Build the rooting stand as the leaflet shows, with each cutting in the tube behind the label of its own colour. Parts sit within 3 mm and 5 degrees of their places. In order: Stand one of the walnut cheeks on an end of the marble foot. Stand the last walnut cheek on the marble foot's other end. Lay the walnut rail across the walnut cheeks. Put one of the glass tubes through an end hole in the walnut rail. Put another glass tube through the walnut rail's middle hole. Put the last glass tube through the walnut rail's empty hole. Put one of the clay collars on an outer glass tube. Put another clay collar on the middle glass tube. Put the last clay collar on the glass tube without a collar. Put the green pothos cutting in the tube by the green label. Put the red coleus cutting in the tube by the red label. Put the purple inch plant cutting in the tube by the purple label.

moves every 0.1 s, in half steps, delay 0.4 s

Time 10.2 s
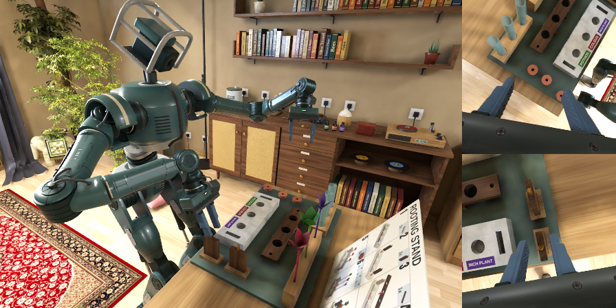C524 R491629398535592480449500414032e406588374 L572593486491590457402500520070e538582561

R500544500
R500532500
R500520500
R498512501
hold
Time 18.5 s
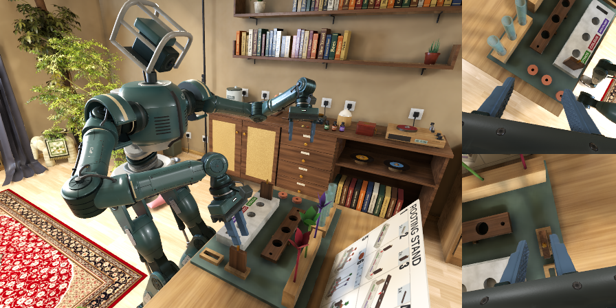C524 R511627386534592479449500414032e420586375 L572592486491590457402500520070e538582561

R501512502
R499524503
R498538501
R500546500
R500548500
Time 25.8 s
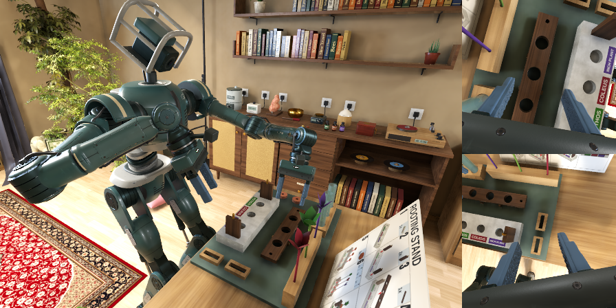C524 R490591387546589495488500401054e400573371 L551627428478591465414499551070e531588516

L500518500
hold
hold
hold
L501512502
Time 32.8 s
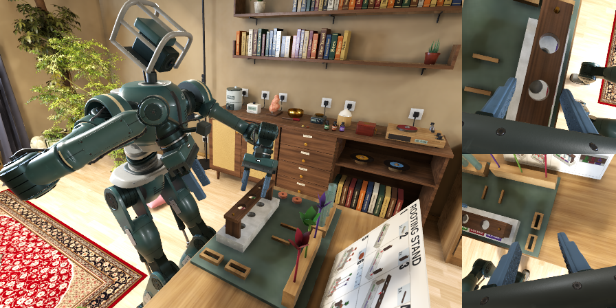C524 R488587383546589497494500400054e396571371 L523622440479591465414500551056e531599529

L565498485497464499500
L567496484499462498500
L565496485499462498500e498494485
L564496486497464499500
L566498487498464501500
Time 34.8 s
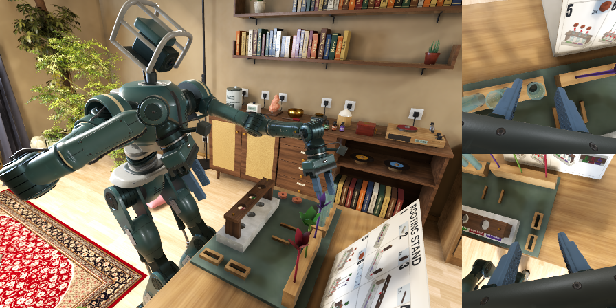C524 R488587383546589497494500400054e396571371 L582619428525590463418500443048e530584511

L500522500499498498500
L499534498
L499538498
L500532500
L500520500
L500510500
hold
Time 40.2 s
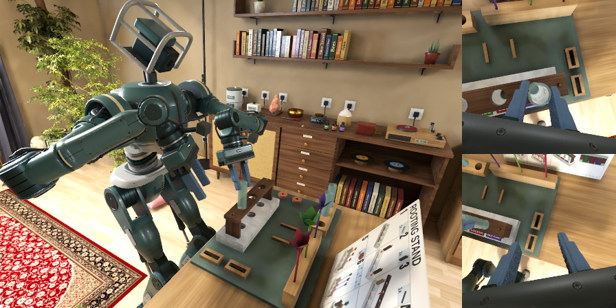C524 R488587383546589497494500400054e396571371 L513611424525589462418499443029e530583510

L500518500
L500510500
hold
hold
L500500500500500500519
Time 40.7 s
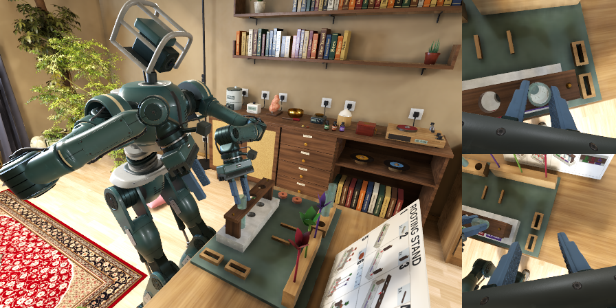C524 R488587383546589497494500400054e396570371 L513622424525589462418499443029e529589512

hold
hold
hold
hold
hold
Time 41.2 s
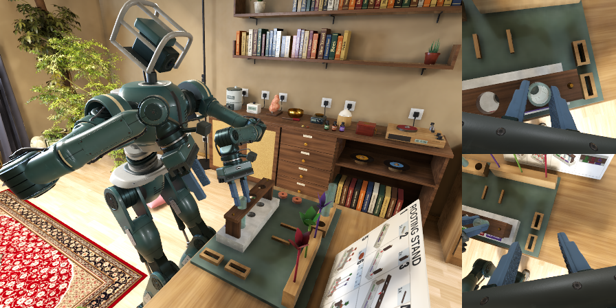C524 R488587383546589497494500400054e396571371 L513623424525589462418499443034e529589512

hold
hold
L500484500
L501466502
L505458501
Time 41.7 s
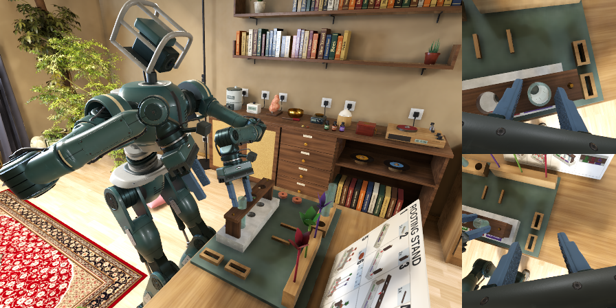C524 R488587383546589497494500400054e396571371 L513623424525589462418499443048e529589512

L518464503
L544480509500498500500
L570496517500496500500
L586504522501496502500
L596506523501496502500
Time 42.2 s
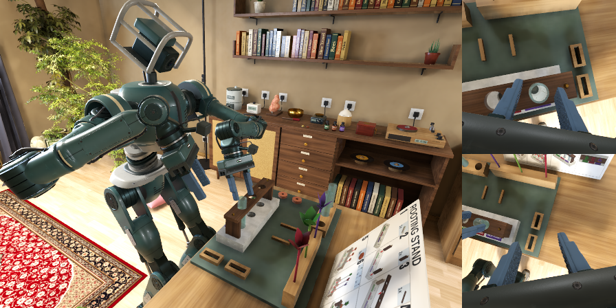C524 R488587383546589497494500400054e396570371 L515616424525589462418499443048e530585512

L598506522500496500500
L601506523502496499500
L601506523502496499500
L599504524500496500500
L596504523500496500500
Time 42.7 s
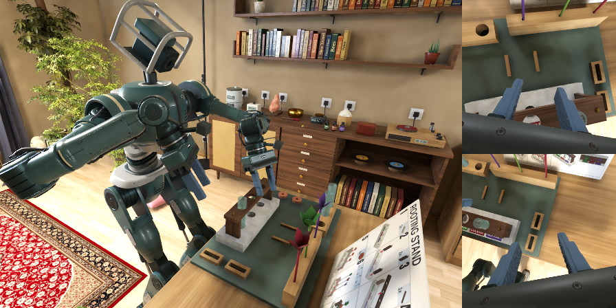C524 R488587383546589497494500400054e396571371 L536616429526590464420499440048e534584520

L598504522500496500500
L598506522500496500500
L596506523500496500500
L591506522499496498500
L580504519
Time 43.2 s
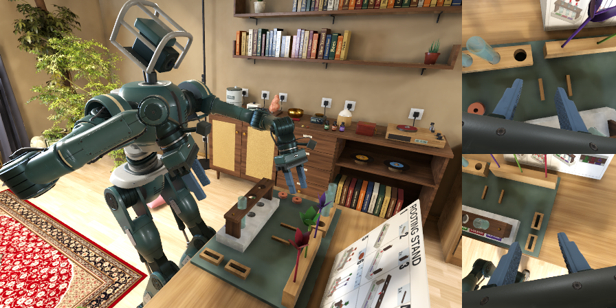C524 R488587383546589497494500400054e396570371 L563617435527590465422499437048e537583527

L556502514502498499500
L532500507
L514502504
hold
L500500500
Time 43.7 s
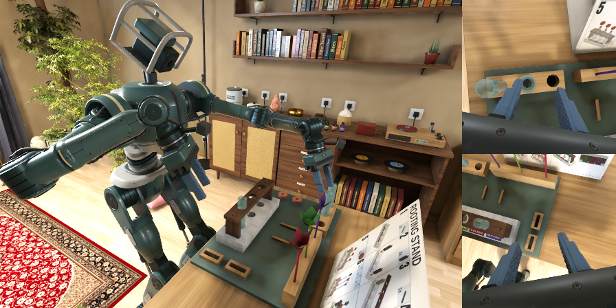C524 R488587383546589497494500400054e396570371 L588619441528590467424499435048e537579525

hold
L500502500
L499510498
L499522498499498498500
L499534498
L500538500
L502530499
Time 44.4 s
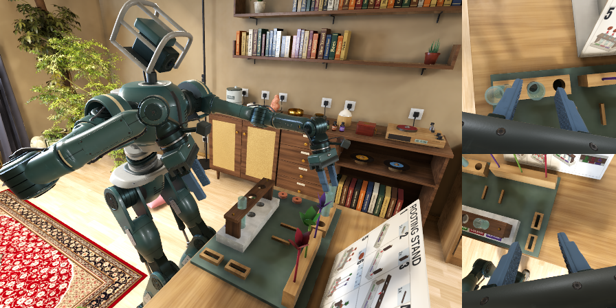C524 R488587383546589497494500400054e396570371 L590619442528590467424500435048e537579524

L500522500
hold
L500502500
hold
L500500500500500500460
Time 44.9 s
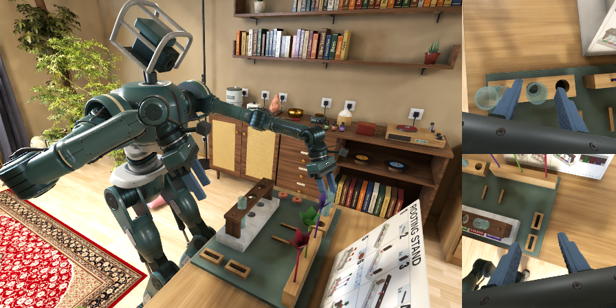C524 R488587383546589497494500400054e396571371 L590627441529590467425500434048e536582524

L500500500500500500460
L500500500500500500460
L500500500500500500466
hold
hold
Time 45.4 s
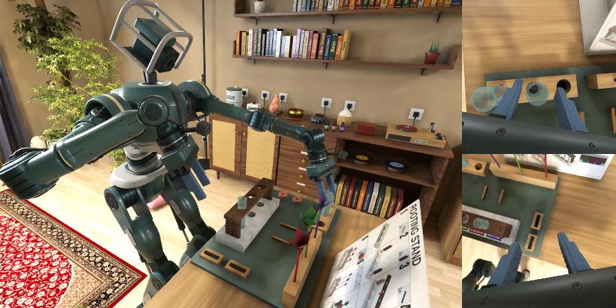C524 R488587383546589497494500400054e396571371 L590628441529590467425500434039e536583524

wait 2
L500480500
L500460500
L500434500
L496422500
L481418499
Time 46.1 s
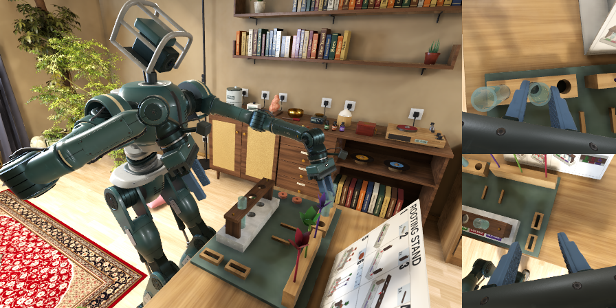C524 R488587383546589497494500400054e396571371 L590628442529590467425500434029e536583524

L462430499
L437448499
L414464499
L403474496
L399478496e501508509
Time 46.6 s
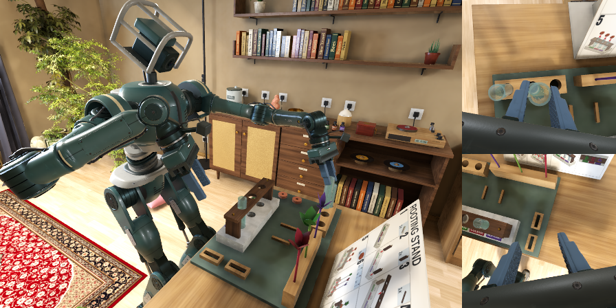C524 R488587383546589497494500400054e396570371 L588611441529590467425500434029e537575525

L397480497
L397480497
L398480494
L398480494
L399480496
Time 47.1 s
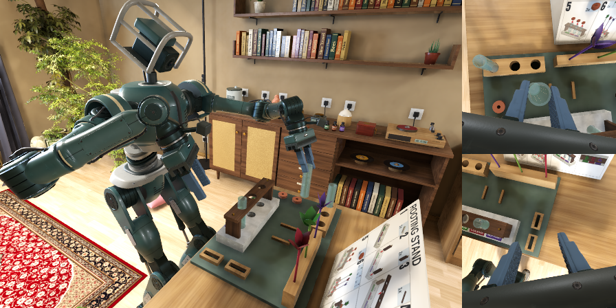C524 R488587383546589498494500400054e396570371 L566601441530589467425500434029e539574530

L401480497
L416484498
L438492496e497476483
L462504499e499476491
L484514500
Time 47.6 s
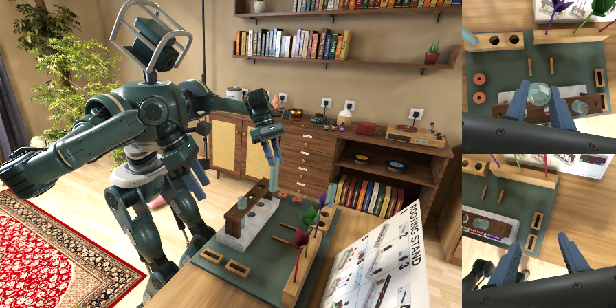C524 R488587383546589497494500400054e395570371 L538595440530590467425500434029e538574526

L495512499
hold
hold
hold
L501516502
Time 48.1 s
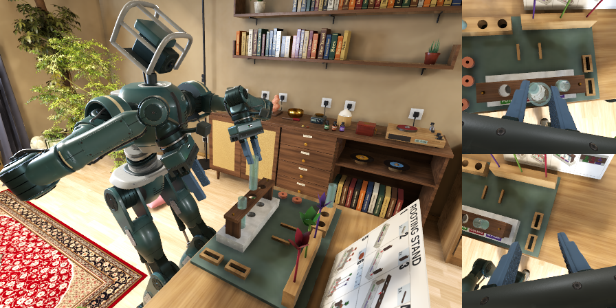C524 R488587383546589497494500400054e396571371 L523595440529590467425500434029e537570522

L502530503498500501500
L504530502
L503524501
L500526500
L500532500
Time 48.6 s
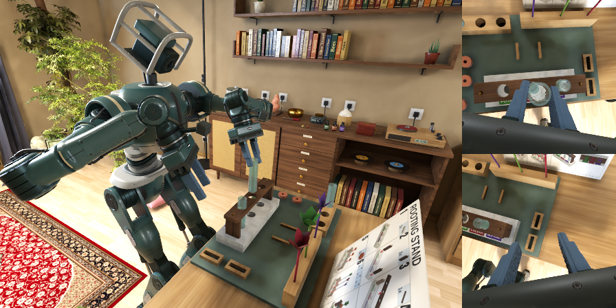C524 R488587383546589497494500400054e396571371 L523597440529590467425500434029e537571522

L500546500
L501558502
L501562502
L500558500
L500546500
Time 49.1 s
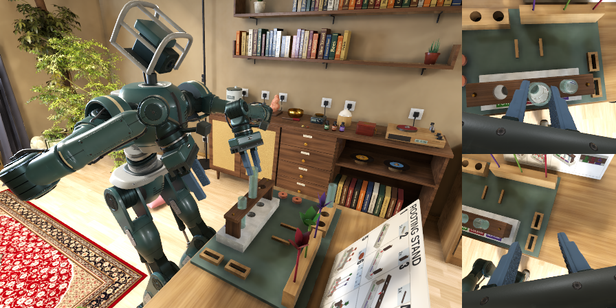C524 R488587383546589497494500400054e396571371 L523607440529590466425499434029e537577525

L500532500
L500522500
L500518500
hold
L500502500
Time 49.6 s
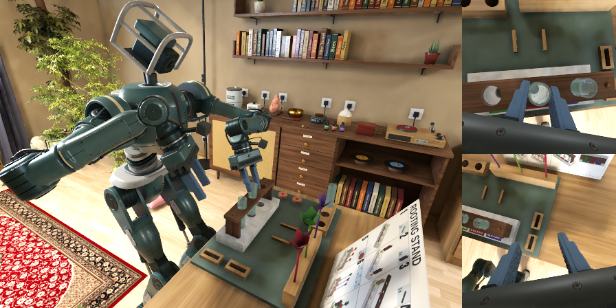C524 R488587383546589497494500400054e396571371 L523620440529590466425499434029e536584527

L500500500
hold
L500500500500500500520
hold
hold
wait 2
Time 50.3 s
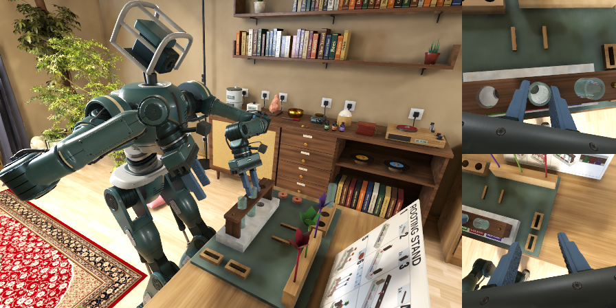C524 R488587383546589497494500400054e396571371 L523623440529590466425499434029e536586527

hold
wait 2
L500484500
L500466500
L505460501
L516464504
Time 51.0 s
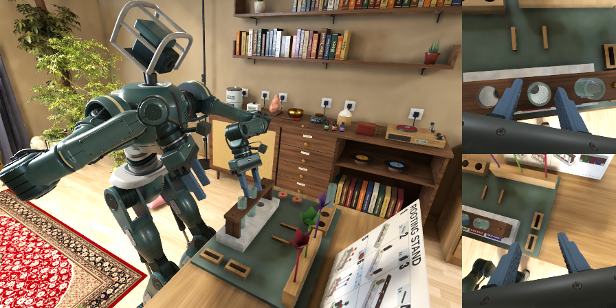C524 R488587383546589497494500400054e396571371 L523623440529590466425499434049e536586527

L543478510500498500500
L568494514500496500500
L586504517500496500500
L594506520500496500500
L597506520500496500500
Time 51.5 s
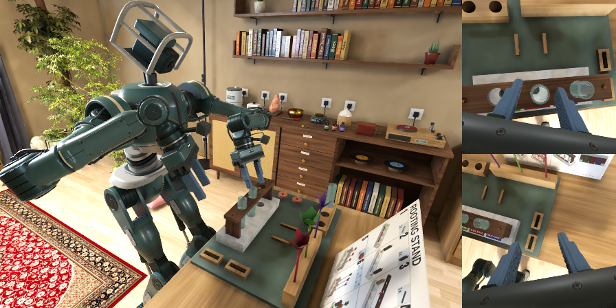C524 R488587383546589497494500400054e396571371 L528615441529590466425499434049e537582528

L597506520500496500500
L597506520500496500500
L600504521500496500500
L597504520502496499500
L597506520502496499500
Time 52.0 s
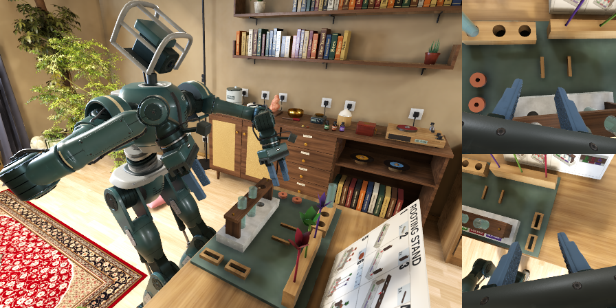C524 R488587383546589497494500400054e396571371 L553616446530590468428499431049e539581538

L597506520500494500500
L597504520
L589504518500496500500
L575504514
L554502510501498497500
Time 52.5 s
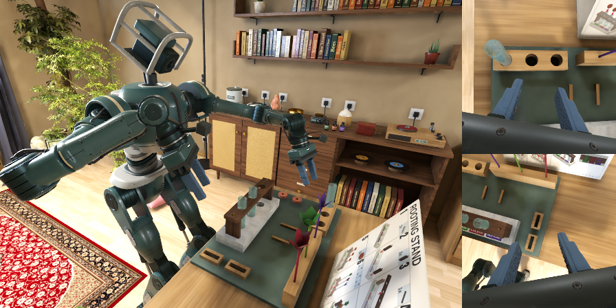C524 R488587383546589497494500400054e396571371 L578618451531590470430500428049e539580539

L534502506501498497500
L515502503
L503500501
hold
L500500500
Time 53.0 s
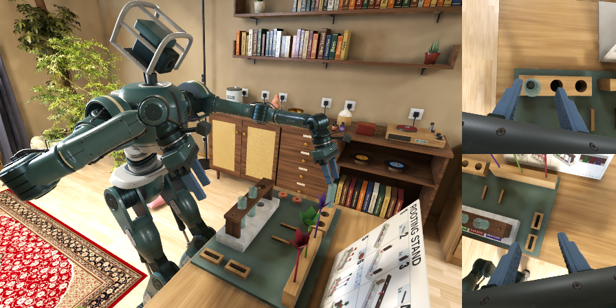C524 R488587383546589497494500400054e396571371 L598619455531590471432500426049e539577534

hold
L500502500
L500510500
L500522500498498501500
L499534498
L500540500
L500532500
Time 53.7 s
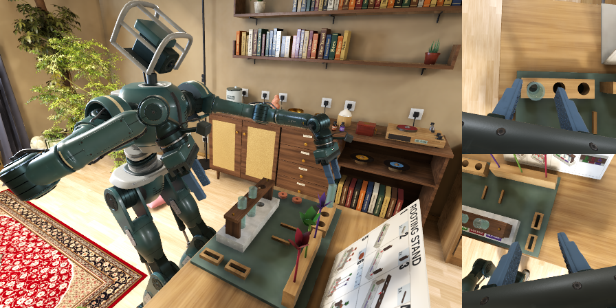C524 R488587383546589497494500400054e396571371 L599619455532590471433500426049e539577533

L500522500
hold
hold
L500500500500500500460
L500500500500500500460
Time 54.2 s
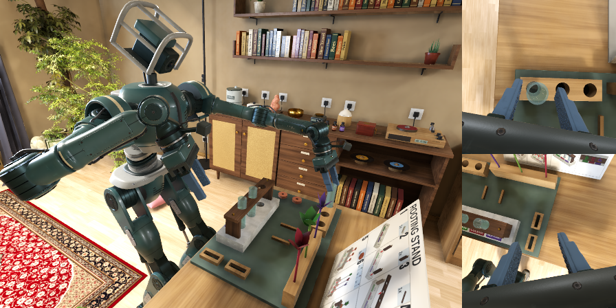C524 R488587383546589497494500400054e396571371 L599628455532590471433499426049e538581533

L500500500500500500460
L500500500500500500461
hold
hold
hold
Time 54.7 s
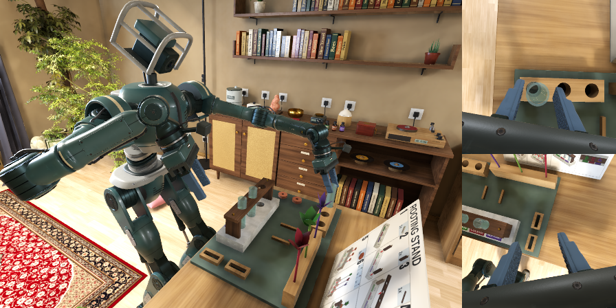C524 R488587383546589497494500400054e396571371 L599628455532590471433499426035e538582533

hold
L499480498
L499460498
L499436498
L495422499
L481420499
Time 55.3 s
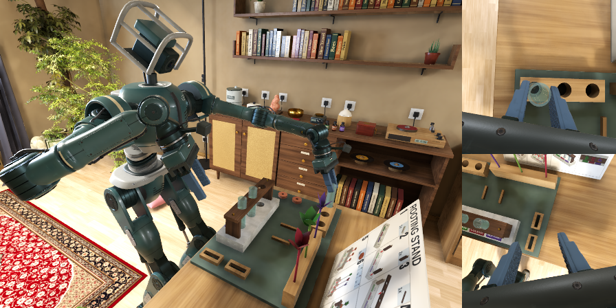C524 R488587383546589497494500400054e396571371 L599627455532590471433500426029e538581533

L464430502
L438446501
L418462501
L406474501
L401478499
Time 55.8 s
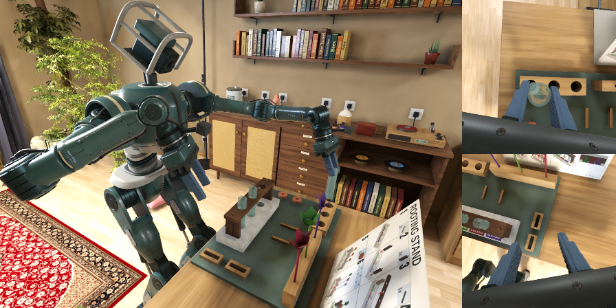C524 R488587383546589497494500400054e396571371 L595608455532590470433499426029e540573535

L399480500
L399478500
L398478499
L400480498
L400480498
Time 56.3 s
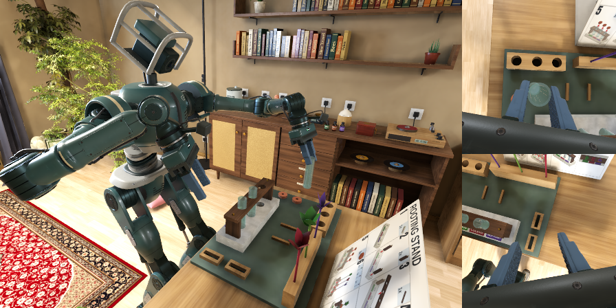C524 R488587383546589497494500400054e396571371 L572600455532590470433500426029e541572542

L402480498
L417484499
L437492499
L462504499
L483514498
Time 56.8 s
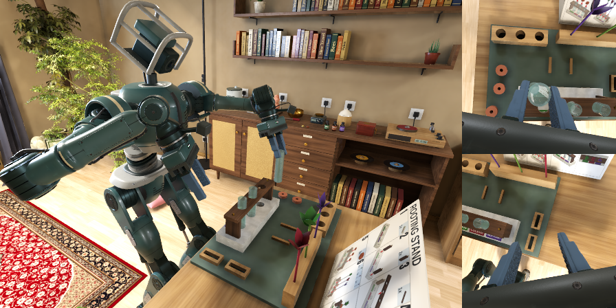C524 R488587383546589497494500400054e396571371 L542594455532590470433499426029e541570541

L496512500
hold
hold
hold
L502516499
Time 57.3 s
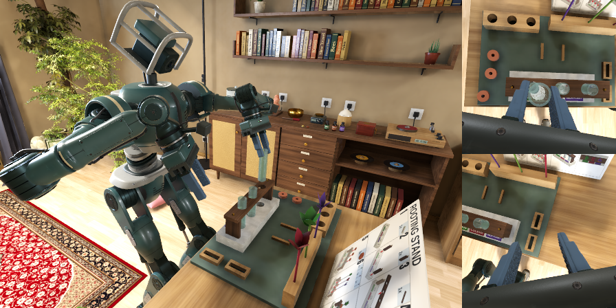C524 R488587383546589497494500400054e396571371 L533595455532590471433499425029e540570538

L503530501
L502530503
L502524503
L500526500
L500532500
L500546500
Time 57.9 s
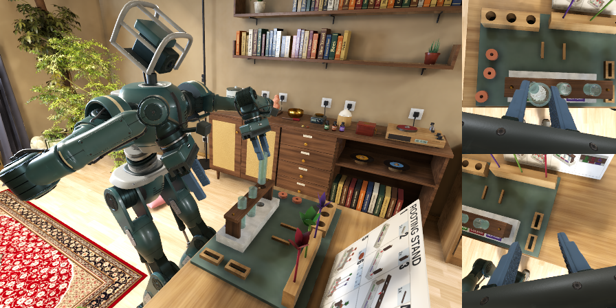C524 R488587383546589497494500400054e396571371 L533598455532590471433499426029e540572539

L500558500
L499562498
L500558500
L498546501
L498532501
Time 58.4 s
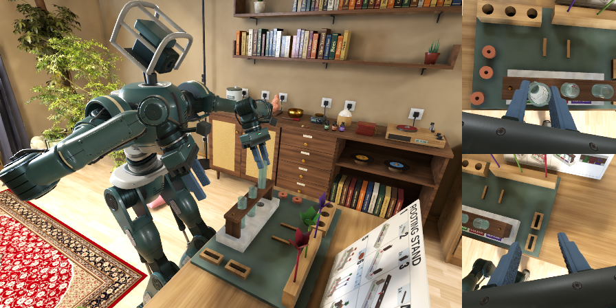C524 R488587383546589497494500400054e396571371 L533609456532590471433499426029e540579541

L500522500
L500518500
L500510500
hold
hold
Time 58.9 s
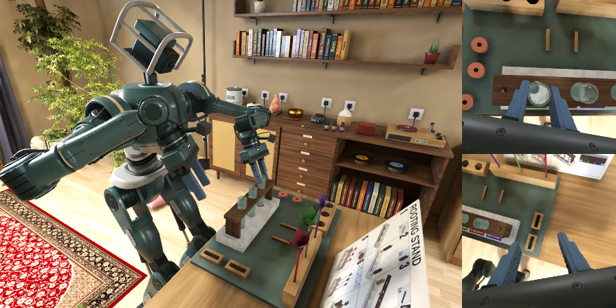C524 R488587383546589497494500400054e396571371 L533621456532590470433499426029e539584542

L500500500500500500519
hold
hold
hold
hold
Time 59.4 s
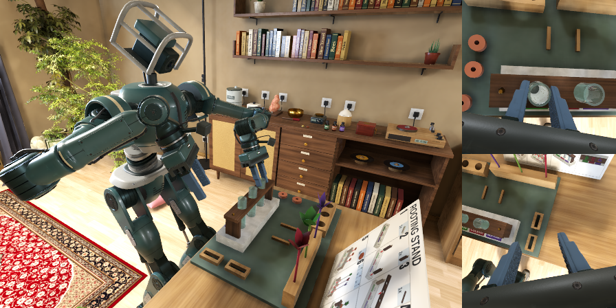C524 R488587383546589497494500400054e396571371 L533624456532590471433499426029e539585543

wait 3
L500484500
L501466502500500500506
L503452505
L504452516
L511472535e505480536
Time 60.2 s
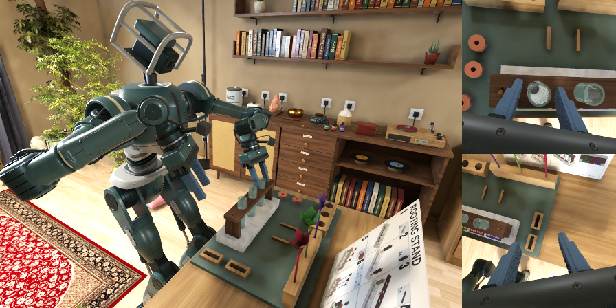C524 R488587383546589497494500400054e396571371 L533624456532590470433499426048e539585543

L518498556501502502500
L524516574
L526526586501502502500
L528530590503502501500
L528530590503502501500
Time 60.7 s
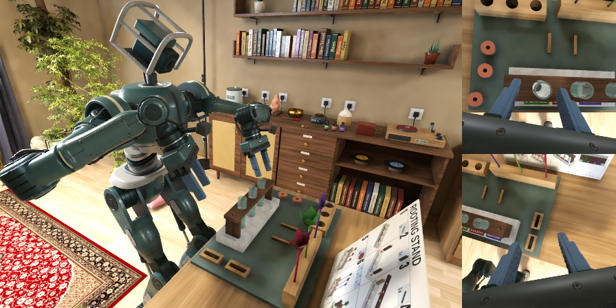C524 R488587383546589498494500400054e396571371 L534614460532590470433499426054e540580546

L526536582503504501500
L523544572
L517550550501500502500
L511554531501500502500
L506558515
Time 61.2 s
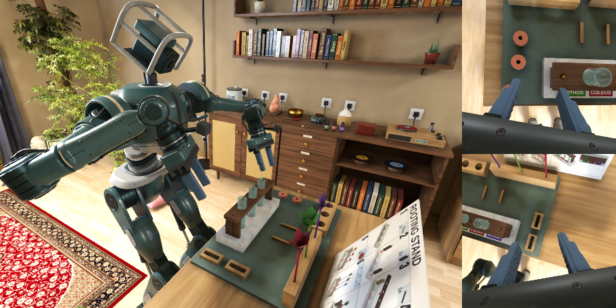C524 R488587383546589498494500400054e396571371 L541620482530591471432499427054e535581572

L501558506
L498546501
L500532500e501502497
L502516499e502498499
hold
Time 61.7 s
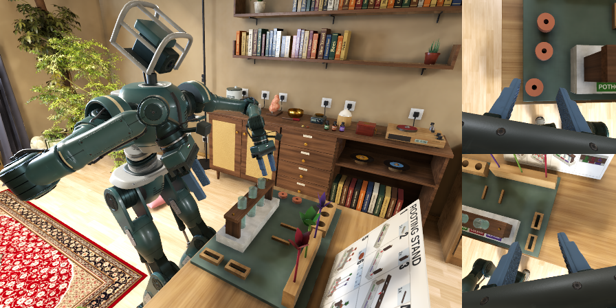C524 R488587383546589497494500400054e396571371 L545634495529591471431499428054e528582586

hold
hold
L498510501
L497524499
L499534498
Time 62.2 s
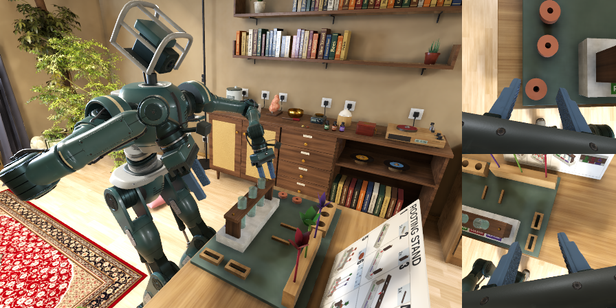C524 R488587383546589497494500400054e396571371 L545641495529591471431499428054e528584585

L499538498
L500532500
L500522500
hold
hold
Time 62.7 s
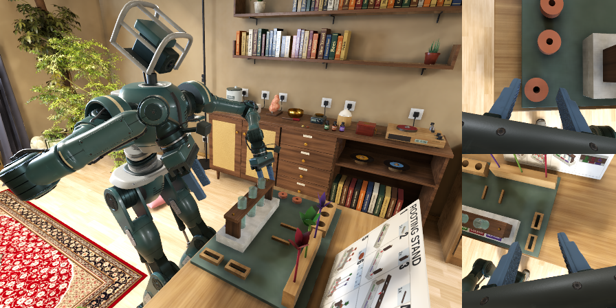C524 R488587383546589497494500400054e396571371 L545647495529591472431499428054e527586585

L500500500
L500500500500500500460
L500500500500500500460
L500500500500500500460
L500500500500500500460
hold
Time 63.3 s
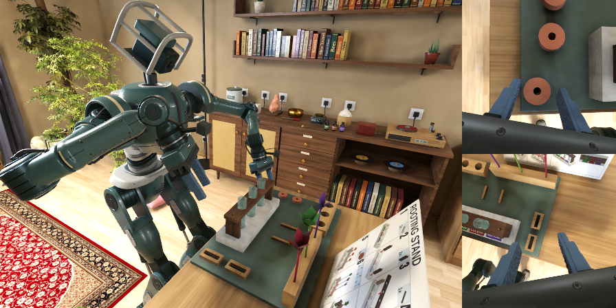C524 R488587383546589497494500400054e396571371 L545651495529591471431499428054e527588584

hold
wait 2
L500482500
L500462500
L500438500
L500422500
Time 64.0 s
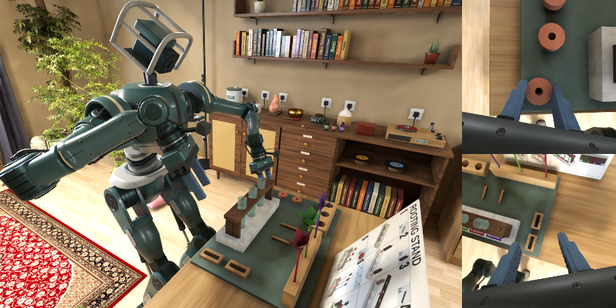C524 R488587383546589497494500400054e396571371 L545651495529591471431499428036e527588584

L500414500
L500414500
L500416500
L499418498e509468492
L495422487
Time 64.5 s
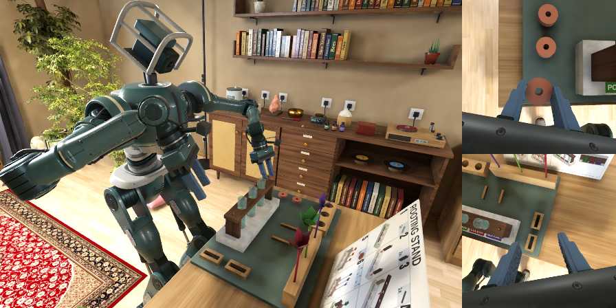C524 R488587383546589497494500400054e396571371 L545634495529591471431499428036e528582586

L486432471500502500500
L476454447502506499500
L467474427500510500500
L461488412500512500500
L459498408500512500500
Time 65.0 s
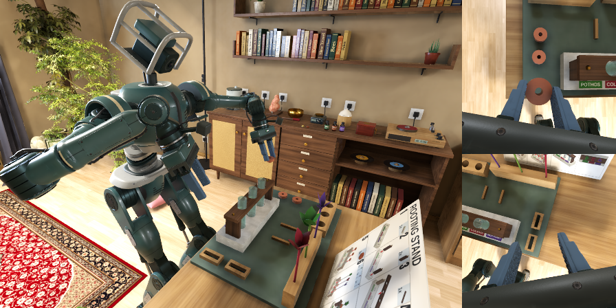C524 R488587383546589497494500400054e396571371 L544614493529591471430499428036e530576584

L456500408500512500500e519502397
L456500408498510501500e511498399
L456500408498510501500e505496405
L458500407498512501500
L458500407499512498500
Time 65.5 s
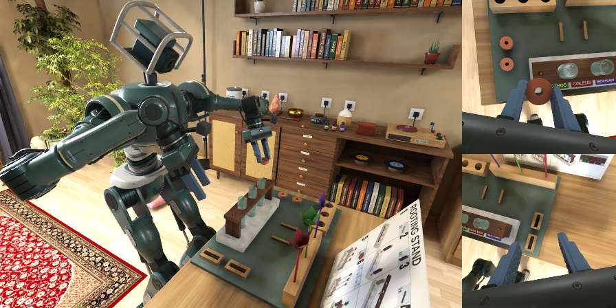C524 R488587383546589497494500400054e396571371 L534609471526592470424500435036e539576561

L455500406499512498500
L455498406498512501500
L458498411498512501500
L464502426498510501500
L473504442500508500500
